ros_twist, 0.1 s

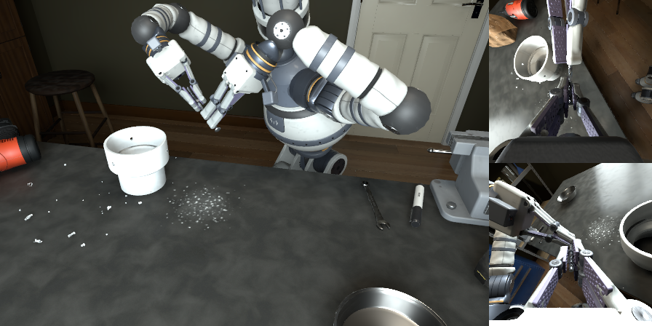R 430 147 163, -11 86 -49, 83 -19 -52, 8. L 419 205 141, 47 -40 -79, -88 -32 -36, 5. Camera 738 812 460, -46 -70 -54, -84 55 0

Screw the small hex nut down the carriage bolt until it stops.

right_twist: {linear: {x: 0.000, y: 0.000, z: 0.000}, angular: {x: -0.06, y: 0.17, z: -0.13}}
right_gripper: {position: 0.020}
left_twist: {linear: {x: 0.000, y: 0.000, z: 0.000}, angular: {x: 0.00, y: 0.00, z: 0.00}}
left_gripper: {position: 0.000}
